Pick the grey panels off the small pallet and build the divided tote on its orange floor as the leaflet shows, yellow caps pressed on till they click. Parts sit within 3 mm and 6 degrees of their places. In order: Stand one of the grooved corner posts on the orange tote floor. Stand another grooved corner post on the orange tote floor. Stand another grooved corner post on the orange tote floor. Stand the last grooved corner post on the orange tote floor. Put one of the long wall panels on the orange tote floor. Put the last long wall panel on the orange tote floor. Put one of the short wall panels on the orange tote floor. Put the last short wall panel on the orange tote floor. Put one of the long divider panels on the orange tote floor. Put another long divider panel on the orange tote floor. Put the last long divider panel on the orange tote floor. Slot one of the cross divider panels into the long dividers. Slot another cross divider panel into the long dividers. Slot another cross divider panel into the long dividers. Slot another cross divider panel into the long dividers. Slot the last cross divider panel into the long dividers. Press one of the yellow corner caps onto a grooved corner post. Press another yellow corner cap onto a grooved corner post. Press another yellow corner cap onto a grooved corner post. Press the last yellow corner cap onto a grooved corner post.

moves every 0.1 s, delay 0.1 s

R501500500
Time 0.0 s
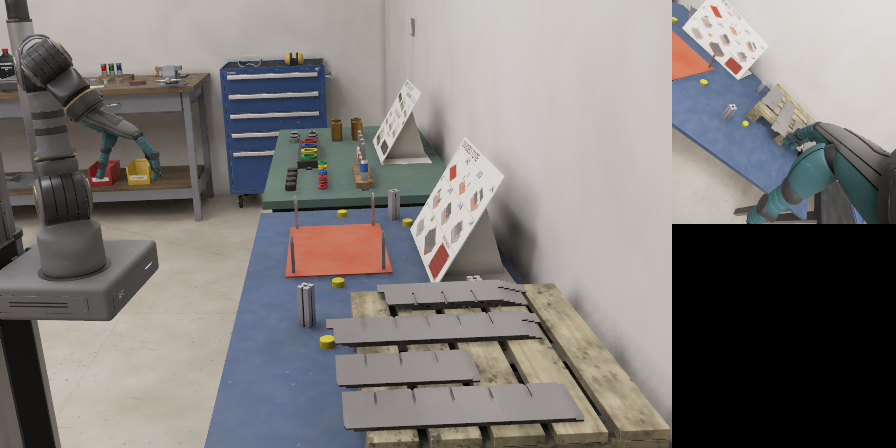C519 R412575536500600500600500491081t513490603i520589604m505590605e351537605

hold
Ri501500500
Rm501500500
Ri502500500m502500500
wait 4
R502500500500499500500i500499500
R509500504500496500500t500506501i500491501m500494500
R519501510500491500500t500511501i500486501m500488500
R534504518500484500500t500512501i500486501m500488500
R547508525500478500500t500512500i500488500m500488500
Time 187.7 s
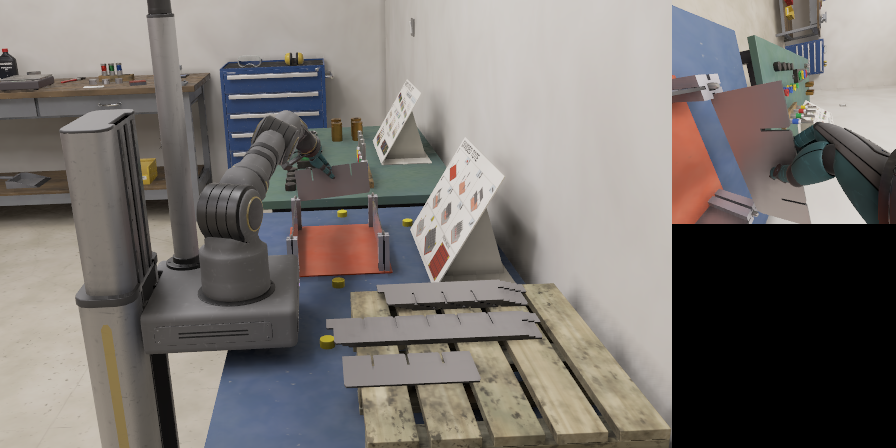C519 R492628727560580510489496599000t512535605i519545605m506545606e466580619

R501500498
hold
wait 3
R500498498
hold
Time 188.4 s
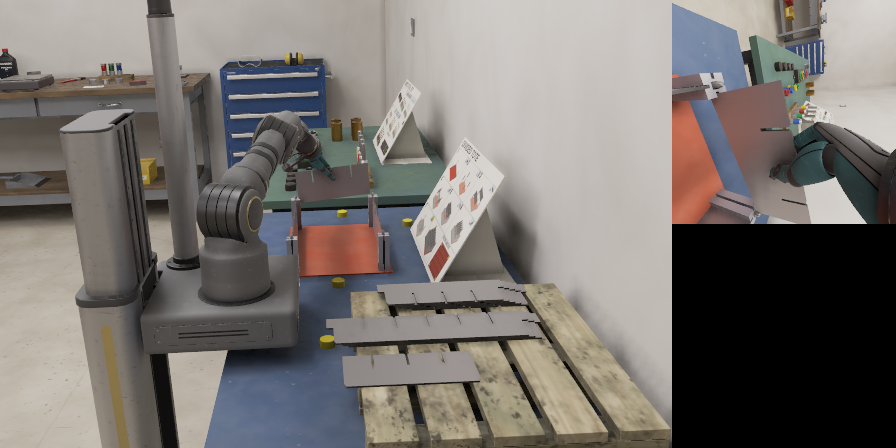C519 R492629727560580510488496599000t512535605i519545605m506545606e467579618

hold
hold
hold
R501501498500500502500
R501503498501500503500
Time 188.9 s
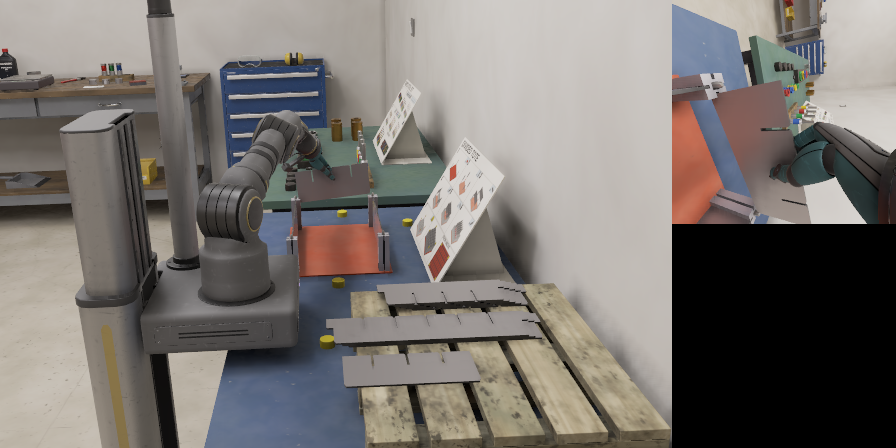C519 R492629727560580510488496599000t512535605i519545605m506545606e467579618

R502504498501500504500
R502503499500500504500
R502502500500499503500
hold
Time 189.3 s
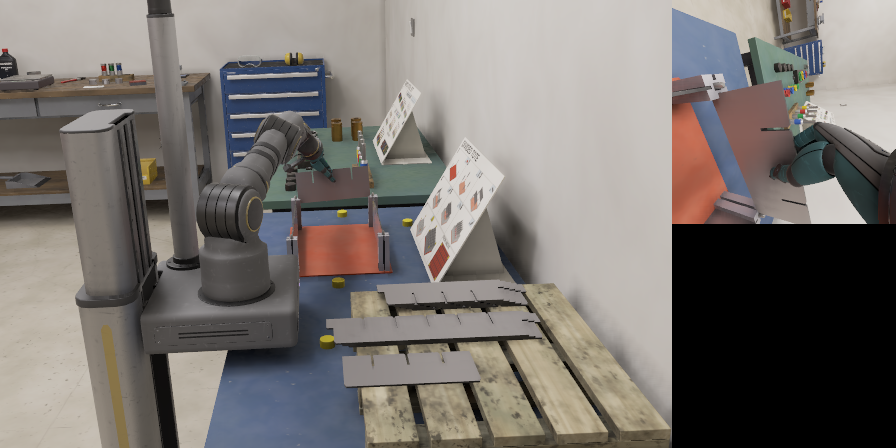C519 R492630727556582511489495599000t512535605i519545605m506545606e468579618

R501501500500499502500
R501502499
R501503498500500503500
R502504498500501503500t501514494m499491495
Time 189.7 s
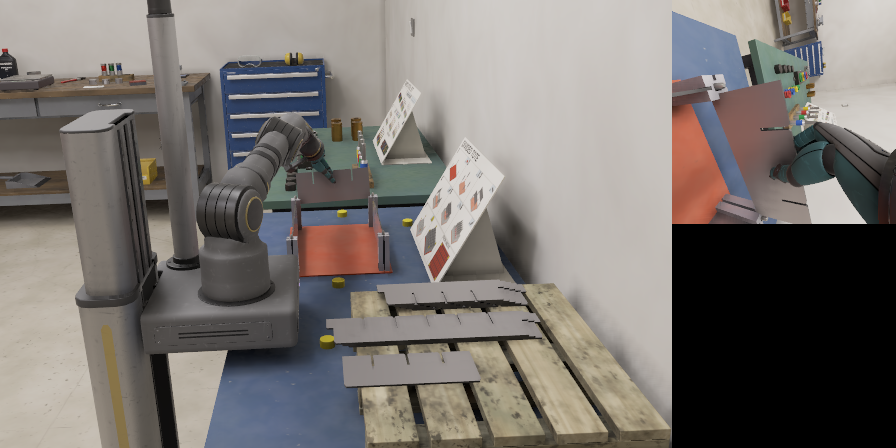C519 R493631727554583511488495599000t512535605i519545605m506545606e469580618

R502505498
R502505499500501502500
hold
hold
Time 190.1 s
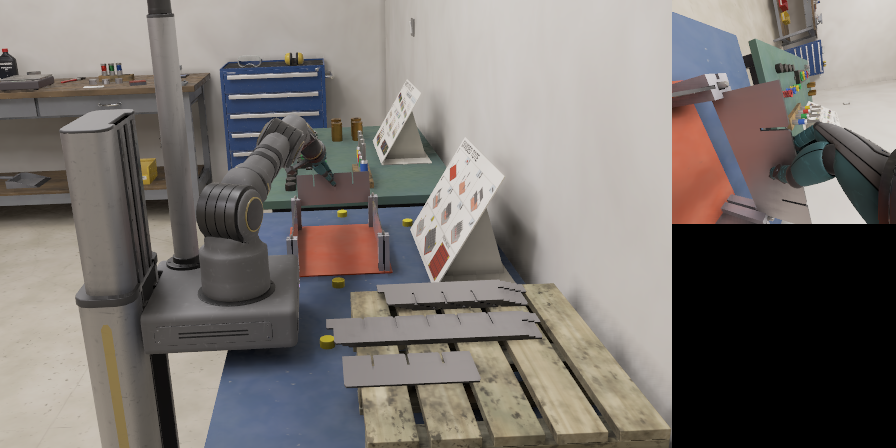C519 R493633727552585510489495599000t513534605i519545605m506544606e469582618

hold
R501506499
R501513499
R500521498
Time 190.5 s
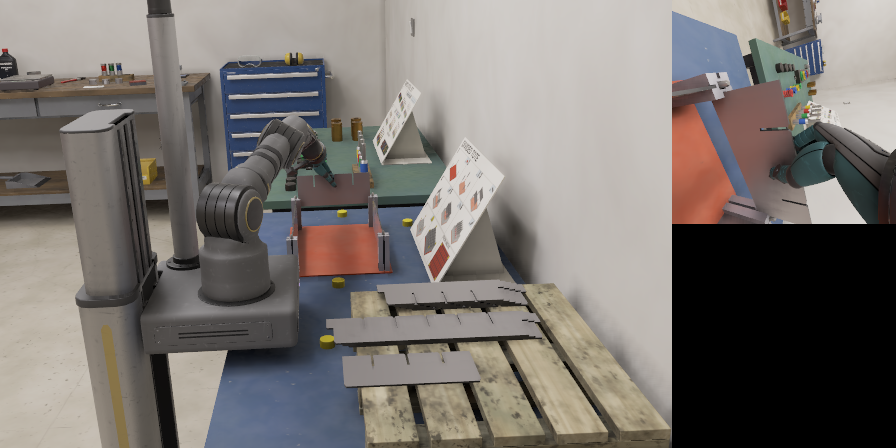C519 R493635727552585510489495599000t513534605i519545605m506544606e469582619

R500524498
R500526498
R500526499
R501526499
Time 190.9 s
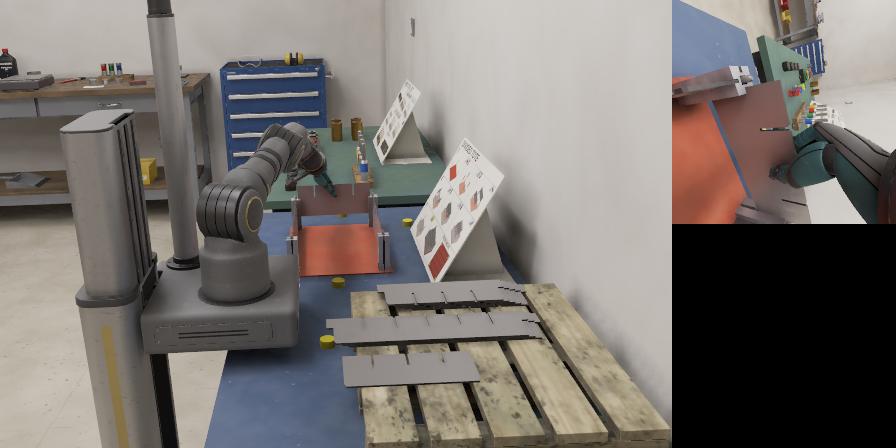C519 R493642727552585510489495599000t513534605i519545605m506544606e469584619

R500524499
R500518498
R500512499t500511496i499496498m499494497
Rt500504499i500498499m499498499
